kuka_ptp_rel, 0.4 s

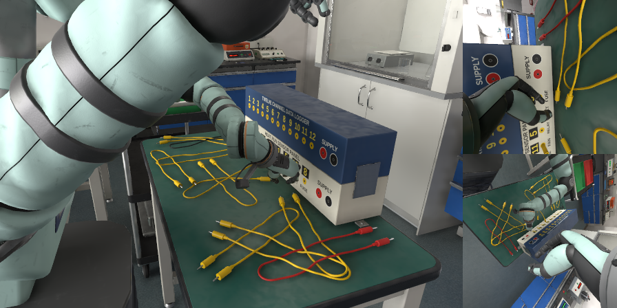R joints 136 54 -68 77 153 -122 -1, 500 -100 452, 46 -39 -80, 0 90 -44, 8, tips 13 25 105, 13 54 105, 6 37 63. L joints 95 45 -84 108 76 -115 92, 568 126 70, 20 61 -76, -94 33 2, 8, tips 13 -24 104, 13 -54 105, 5 -37 62. Torso joints 178. Base. Camera 255 -554 458, 24 89 -39, 97 -26 -1

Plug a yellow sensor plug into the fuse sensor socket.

R: PTP_REL {A1 0.00, A2 0.04, A3 0.01, A4 0.05, A5 0.01, A6 0.01, A7 0.02}
R: GRIP(7.7)
L: PTP_REL {A1 -0.27, A2 -3.53, A3 -1.22, A4 -3.56, A5 2.52, A6 -3.59, A7 5.63}
